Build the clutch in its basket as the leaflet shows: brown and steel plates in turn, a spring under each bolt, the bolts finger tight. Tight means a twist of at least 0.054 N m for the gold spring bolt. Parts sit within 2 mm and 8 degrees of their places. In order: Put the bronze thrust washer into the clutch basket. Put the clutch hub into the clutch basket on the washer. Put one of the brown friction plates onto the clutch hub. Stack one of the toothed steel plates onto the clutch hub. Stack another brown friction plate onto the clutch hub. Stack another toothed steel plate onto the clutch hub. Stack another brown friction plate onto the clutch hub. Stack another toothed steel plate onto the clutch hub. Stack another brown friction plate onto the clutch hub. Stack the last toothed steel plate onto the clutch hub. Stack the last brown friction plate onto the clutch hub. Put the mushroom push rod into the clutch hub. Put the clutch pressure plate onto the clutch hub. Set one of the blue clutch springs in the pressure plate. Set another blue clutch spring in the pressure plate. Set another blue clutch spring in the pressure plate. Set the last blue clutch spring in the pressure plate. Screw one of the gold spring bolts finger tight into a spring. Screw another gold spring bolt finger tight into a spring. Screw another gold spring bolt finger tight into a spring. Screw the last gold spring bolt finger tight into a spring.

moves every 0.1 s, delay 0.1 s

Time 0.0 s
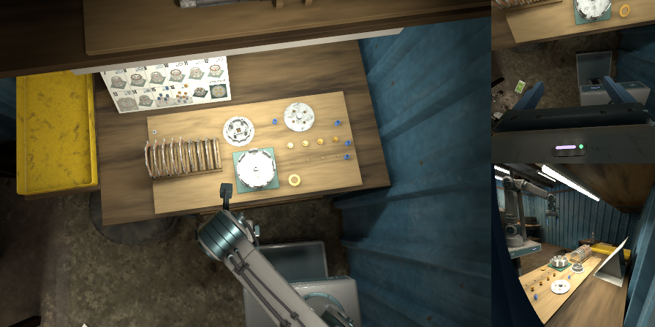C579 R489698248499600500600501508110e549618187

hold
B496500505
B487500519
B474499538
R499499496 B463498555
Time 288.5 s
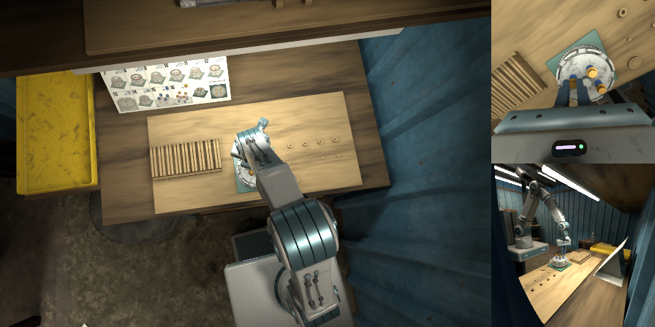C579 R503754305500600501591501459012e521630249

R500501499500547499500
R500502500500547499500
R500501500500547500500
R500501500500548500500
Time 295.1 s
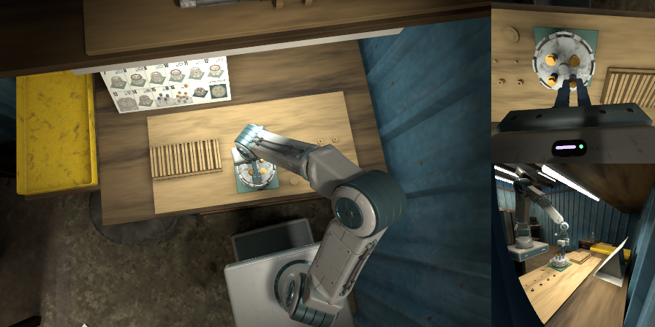C579 R503754304500600499402500481012e551636262

R501502500500548499500
R501501500500548499500
R501501500500548499500
R501501500500548500500
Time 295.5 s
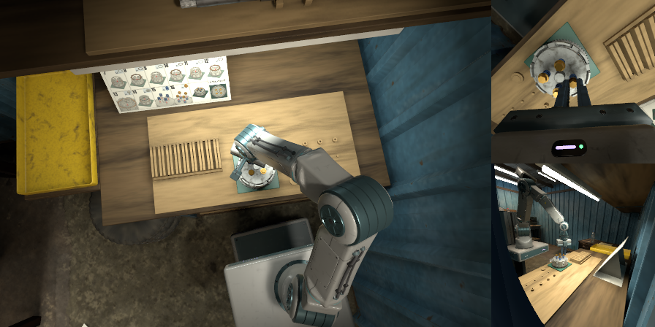C579 R503754304500600499413500548012e544634259

R501501500500548500500
R501501500500548499500
R500501500500547499500
R501501500500547499500
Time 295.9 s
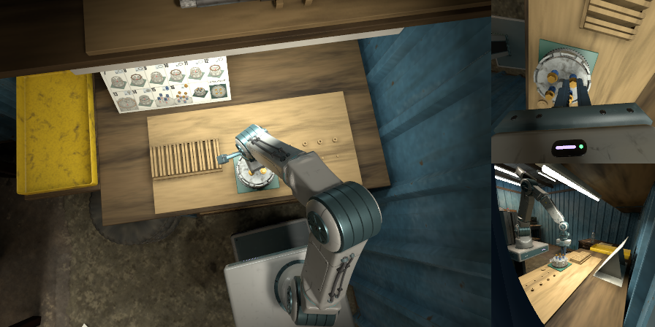C579 R503754304499600500465500594012e538632256

R501501500500547499500
R501501500500548499500
R500501500500548499500
R500501500500547499500
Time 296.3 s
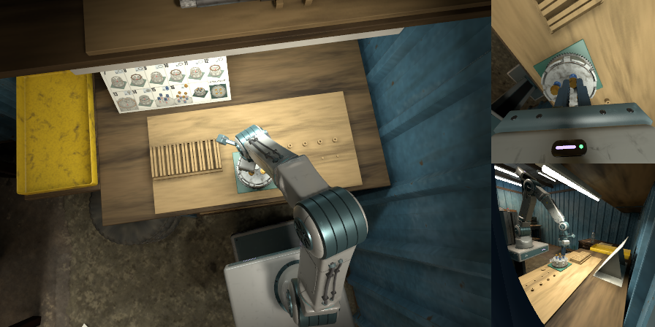C579 R503754304499600500533500594012e533631253

R501501500500547499500
R501501500500548499500
R501501500501548499500
R501501500501547499500
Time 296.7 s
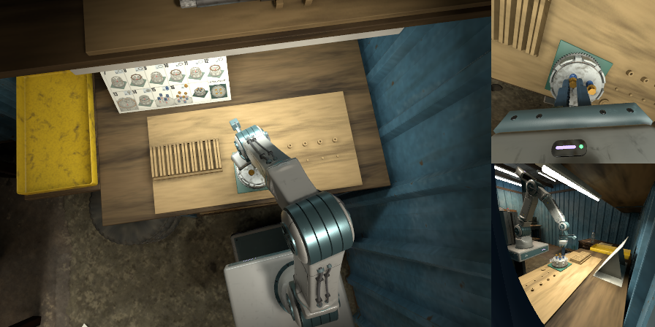C579 R503754304500600500586500551012e527631251

R501501500500547500500
R501501500500548500500
R501501500500548499500
R501501500500547499500
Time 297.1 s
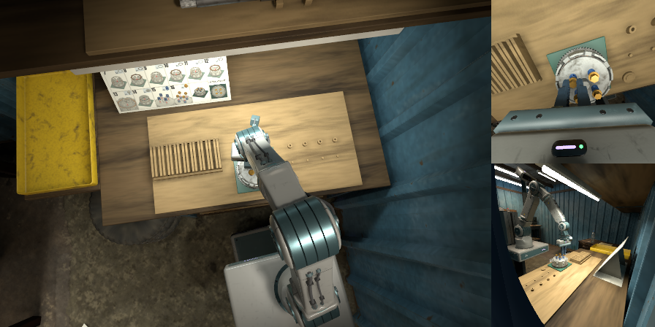C579 R503754304500600500599500484012e522631249

R501501499500547499500
R501501499501548499500
R501501499500548499500
R501501500500547499500
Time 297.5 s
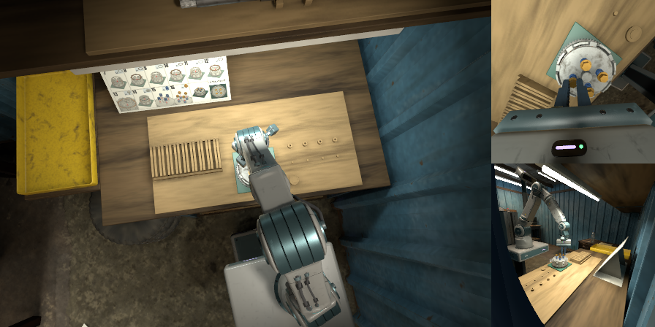C579 R502754304500600500566500425012e517631247

R500501500500547499500
R501501499500547499500
R501501499500548499500
R501501499500548499500
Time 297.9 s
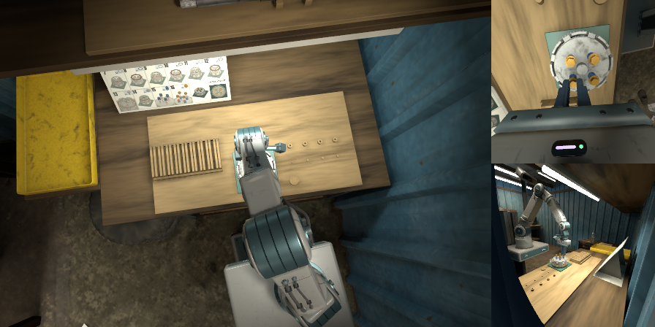C579 R502754304500600499502499400012e511632246

R500501499501547499500
R500501500501547499500
R500501500500548499500
R500501500500545499500
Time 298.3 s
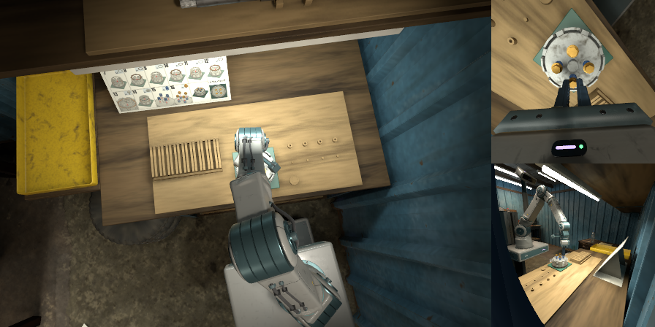C579 R502754304500600499431499428012e504634243

R500501500501528499500
hold
R501501500500501500500
hold
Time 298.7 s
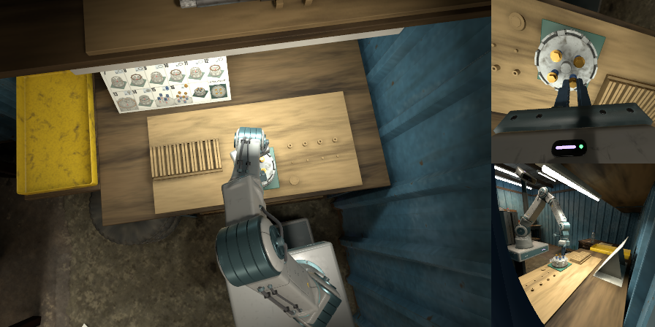C579 R502754304500600499411500455012e501635242

R500500500
hold
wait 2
R500500500500500500512
hold
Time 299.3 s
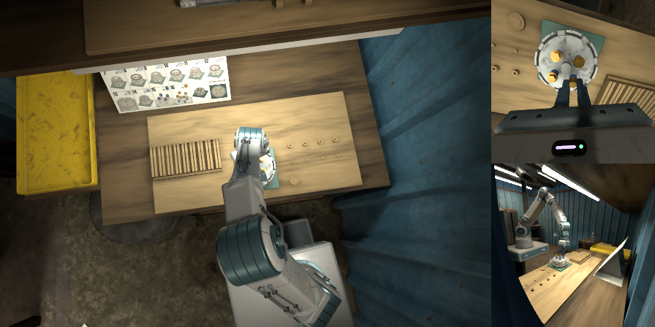C579 R502754304500600499411500455012e501635242

R500500500500498500500
R500500500500481500500
R500500499499459501500
R501499499499446501500
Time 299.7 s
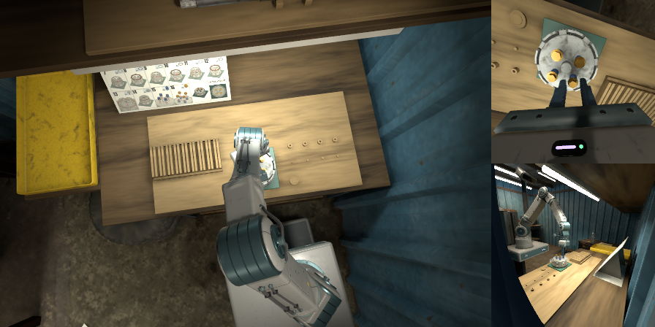C579 R502754304500600499416500446024e502635243

R501499500499443501500
R500500500499443501500
R500500500499443501500
R500500500499443501500
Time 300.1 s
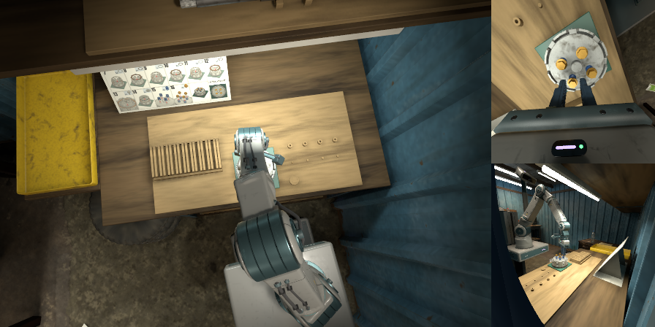C579 R502754304500600499481499402024e509632245

R500500500500443501500
R500500500499443502500
R500500500499443501500
R500500500499443501500
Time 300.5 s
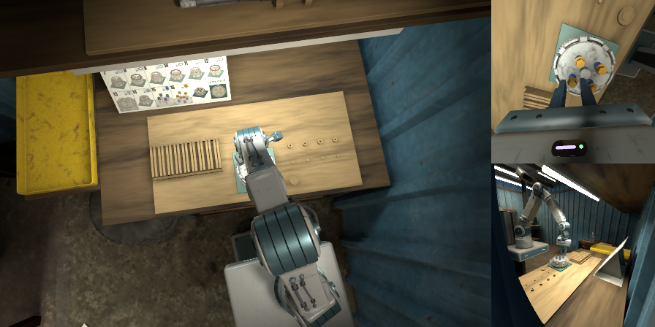C579 R502754304500600499560499420024e516631248

R500500500499443501500
R500499500500443501500
R500499500500443501500
R500500500499443501500
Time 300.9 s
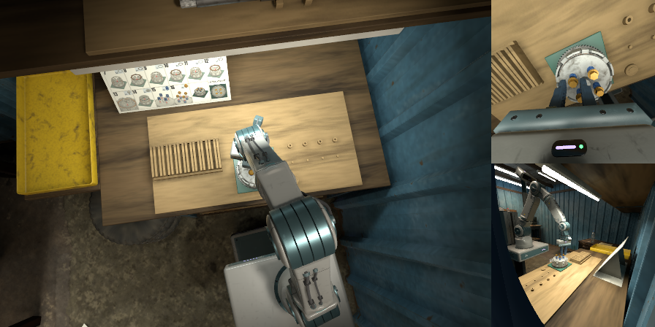C579 R502754304500600499600500491024e522631250

R500500500499443501500
R500500500499443501500
R500500499500442501500
R500500500500442501500
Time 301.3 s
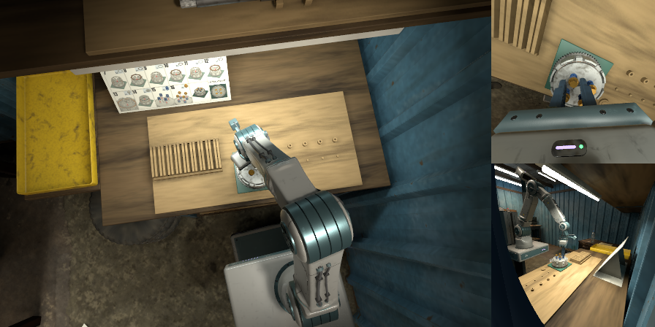C579 R502754304500600499573501568024e528631252

R500500500499443501500
R500500500499443501500
R500500500500443502500
R500500500500443502500
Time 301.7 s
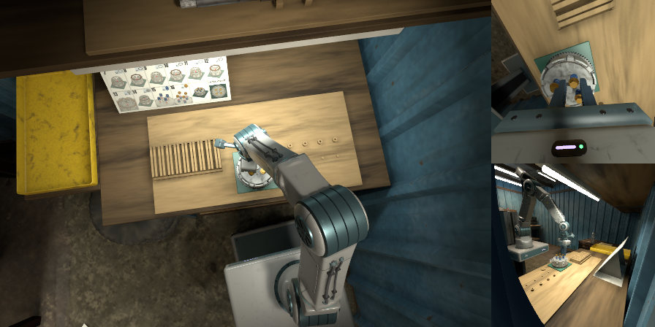C579 R502754304501600499498501600024e534632255

R500500500500443501500
R500500500500443501500
R500500500500443501500
R501500500500443501500
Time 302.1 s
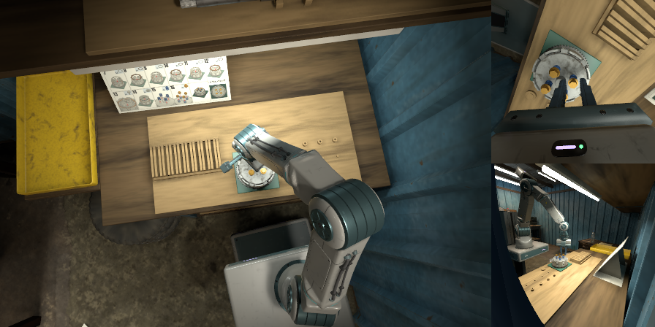C579 R502754304500600499424501565024e542633258

R500500500500443501500
R500500500500443501500
R500500500500444501500
R500500500500462501500
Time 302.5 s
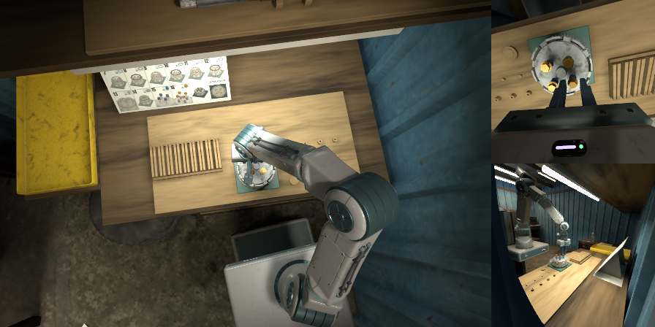C579 R503754304500600499401500487024e549636261

R500500500500484501500
hold
hold
R500500500500501500485
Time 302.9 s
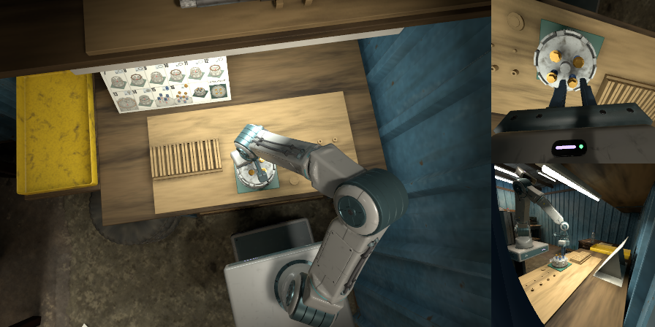C579 R503754304500600499411499454024e553637263

hold
hold
hold
R500501500
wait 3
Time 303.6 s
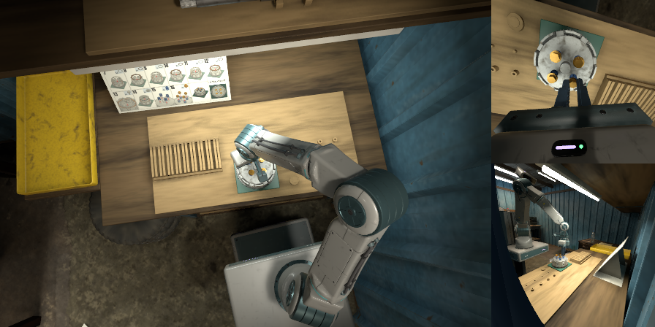C579 R503754304500600499411499455012e553637263

R500502500500501500500
R500501500500515500500
R500501500500534499500
R500501500500545499500
R500501500500547499500
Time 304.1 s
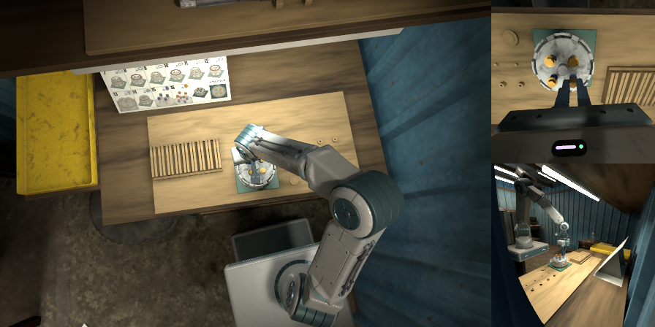C579 R503754304500600499401500485012e551636262

R500501499500547499500
R500501499500548499500
R501501499499548499500
R501501499499547499500
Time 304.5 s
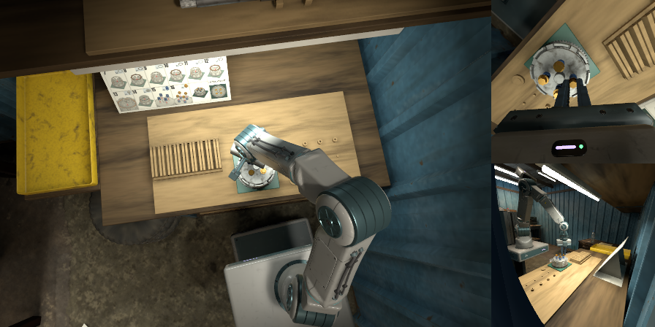C579 R502754304500600499419500559012e542633258

R501501499500547499500
R501501499500547499500
R501501499500547499500
R501501500499547499500
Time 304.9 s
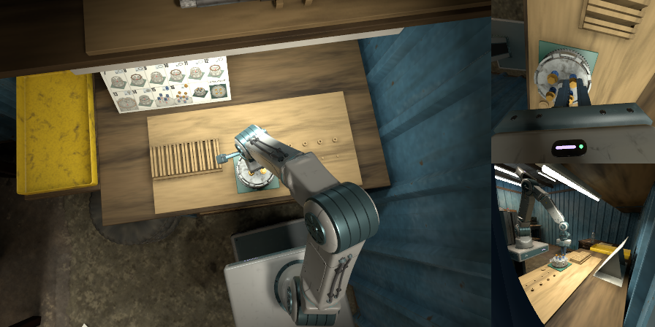C579 R502754304499600500467500594012e538632256

R501501499499547499500
R501501499500547499500
R501501499500548498500
R501501499499548499500
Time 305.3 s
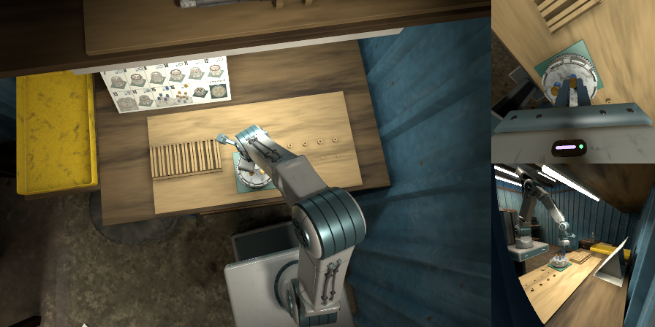C579 R502754304499600500535500594012e533631254

R501501499499547499500
R501501499500547499500
R501501499500547499500
R501501500500547499500
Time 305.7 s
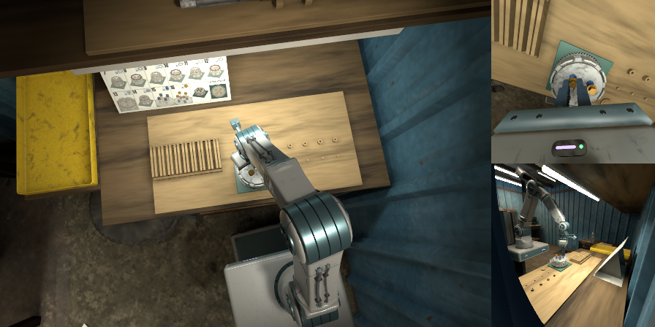C579 R502754304500600500587500550012e527631252

R501501500500547499500
R501501499500547499500
R501501499500547499500
R500501499500547499500
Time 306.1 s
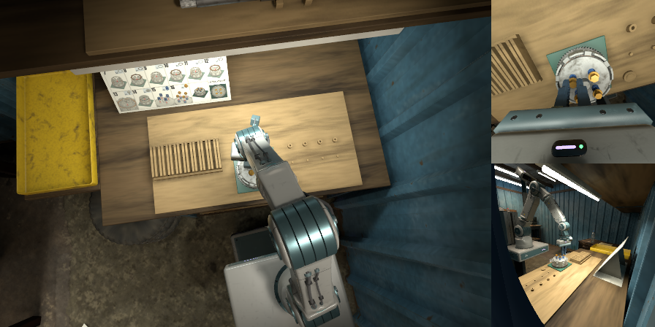C579 R502754304500600500599500483012e522631250

R500501499500548499500
R501501500500548499500
R501501500500547499500
R501501500500547498500
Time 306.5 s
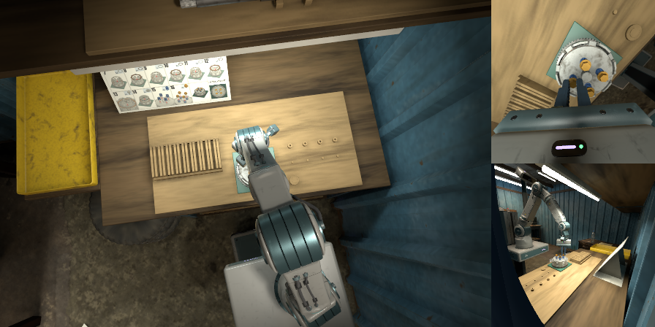C579 R502754304500600499565499424012e517631248

R500501500501547498500
R500501500501547499500
R500501500501547499500
R500501500500545499500
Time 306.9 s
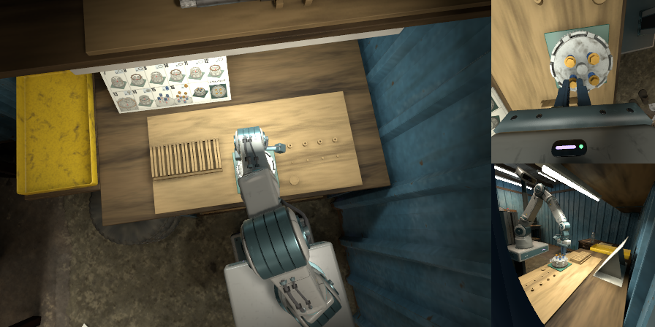C579 R502754304501600499501499400012e511632246

R501501500500542499500
R501501500501538499500
R500501500501534499500
R500501500500529499500
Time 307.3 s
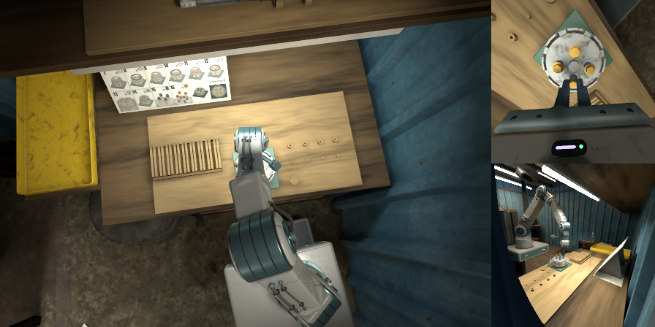C579 R502754304501600499445499417012e506633244

R500501500500525499500
R500501500500518500500
R500500500501512500500
R500501500500508500500
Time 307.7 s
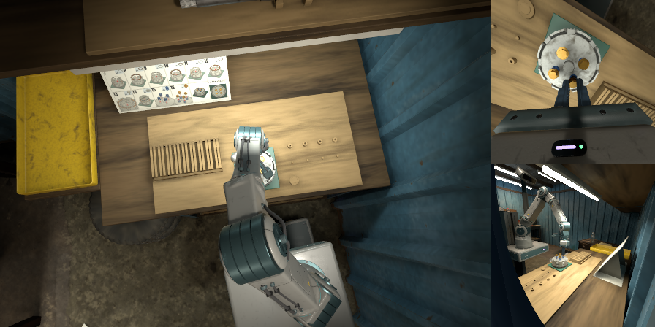C579 R502754304500600498421499438012e502635243

R500500500500497500500
hold
hold
hold
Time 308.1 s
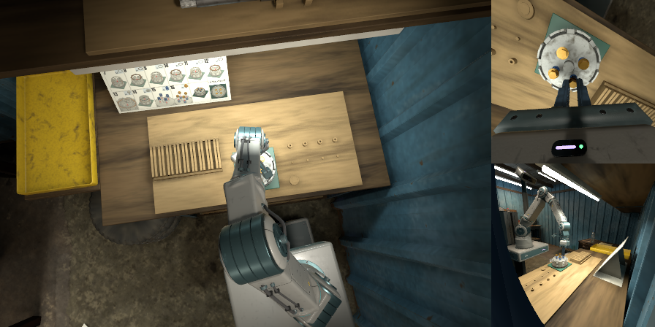C579 R502754304501600498422499437012e502635243

hold
R500500500500500500512
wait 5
R500497500
R500490500
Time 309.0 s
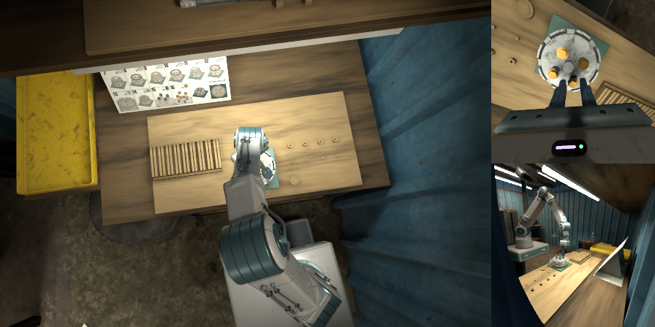C579 R502754304501600498422499437024e502635243

R500480500
R501469500
R500461501500500500516
R500456501
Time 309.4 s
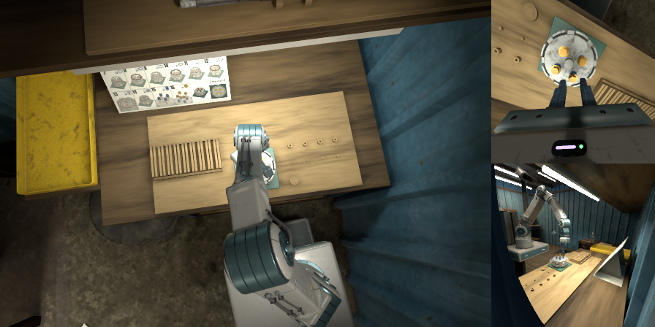C579 R502747304500600498422499437024e505631239

R500458500
R500467500
R500480500
R500491500
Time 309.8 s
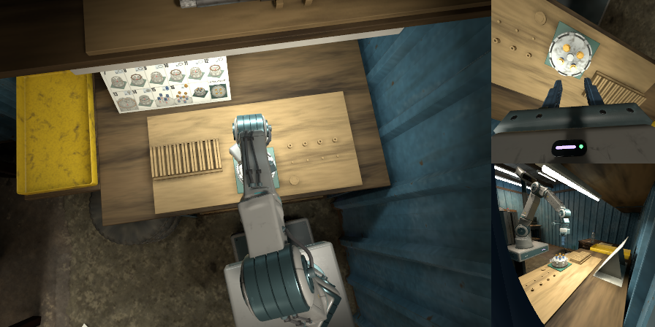C579 R502730304500600499422499437040e512626231

hold
hold
hold
hold
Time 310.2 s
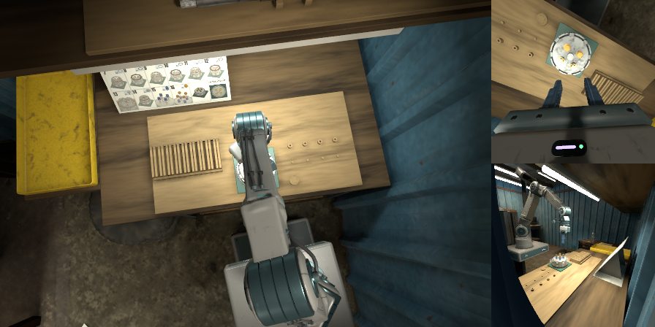C579 R502727304500600498422499437040e513626230

hold
hold
hold
hold
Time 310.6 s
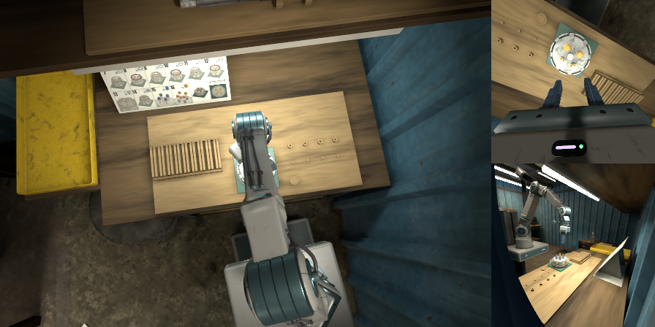C579 R502727304500600498422499437040e512626230

hold
hold
hold
hold
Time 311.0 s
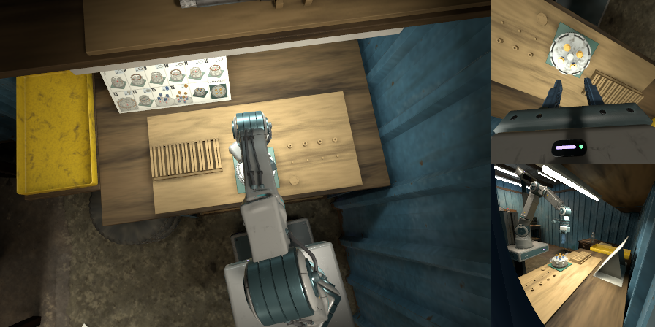C579 R502728304500600498422499437040e512626230

done
